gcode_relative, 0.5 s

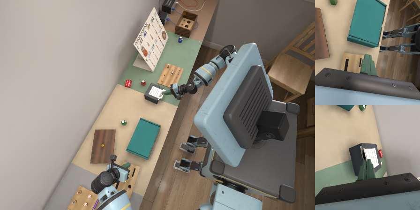R 439 -263 96, 82 29 -50, 53 -4 85, 0. L 454 276 182, -23 -46 -86, -96 -2 26, 0. Base. Camera 324 228 1098, 11 -36 -93, -93 -37 3

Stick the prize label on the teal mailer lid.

T1 G91 G1 X8.5 Y-0.9 Z48.7 A0.0 B0.0 C0.0 S0.3
